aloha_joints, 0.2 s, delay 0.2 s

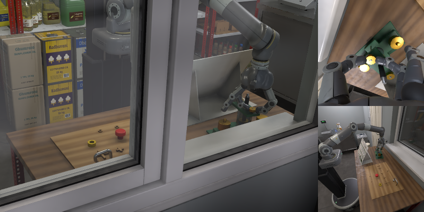R joints -23 63 -24 50 -1 83 128, 780 167 952, 0 0 -100, -85 -52 0, 21, tips 0 -24 157, 30 100 174, 0 21 160, -30 100 174. Torso joints 802. Base. Camera 1800 -945 1641, -75 51 -43, 54 84 6
[-0.400, 1.106, -0.417, 0.875, -0.017, 1.451, 2.236, 0.14, 0.000, -0.024, 0.157, 0.030, 0.100, 0.174, 0.000, 0.021, 0.160, -0.030, 0.100, 0.174, 0.802, 0.000, 0.000, 0.000]

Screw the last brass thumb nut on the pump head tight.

[-0.369, 1.099, -0.342, 0.867, -0.088, 1.446, 1.887, 0.19, 0.000, -0.027, 0.157, 0.030, 0.106, 0.171, 0.000, 0.024, 0.160, -0.030, 0.106, 0.171, 0.802, 0.000, 0.000, 0.000]
